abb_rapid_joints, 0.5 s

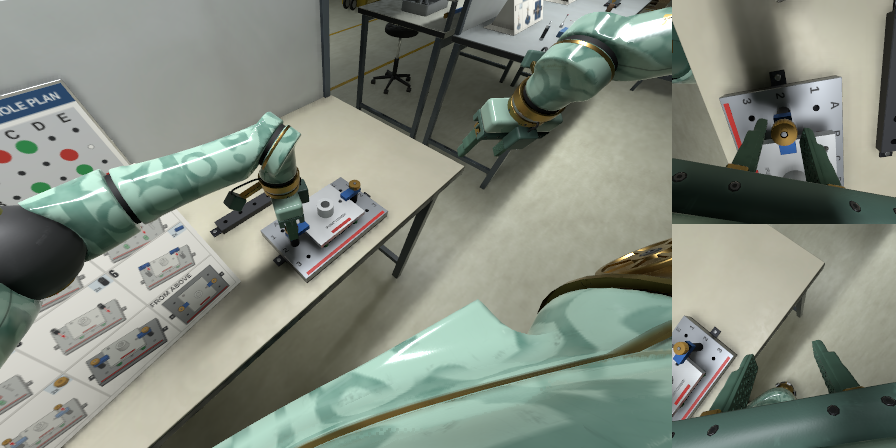R joints 18 121 -29 127 -108 53 44, 375 -479 1071, 37 -14 -92, -39 -92 -1, 64. L joints 85 -6 -93 70 -132 103 128, 458 -86 946, 1 1 -100, 100 -9 1, 39. Torso joints 364. Base. Camera 123 -32 1391, 53 -26 -80, -44 -90 0
T_ROB_R: MoveAbsJ [18.2,121.1,-29.4,127.4,-108.5,53.3,43.9], vmax, fine, tool0;
T_ROB_R: g_MoveTo 63.8;
T_ROB_L: MoveAbsJ [85.0,-5.6,-92.7,69.7,-132.4,102.9,128.5], vmax, fine, tool0;
T_ROB_L: g_MoveTo 38.8;
Set_torso [363.6];
Set_base [0.0,0.0,0.0];

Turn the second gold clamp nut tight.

T_ROB_R: MoveAbsJ [18.0,121.0,-29.4,127.3,-108.7,53.3,44.0], vmax, fine, tool0;
T_ROB_L: MoveAbsJ [84.4,-5.4,-92.4,69.9,-133.1,102.9,122.4], vmax, fine, tool0;
T_ROB_L: g_MoveTo 0.0;
Set_torso [364.4];
Set_base [0.0,0.1,0.0];
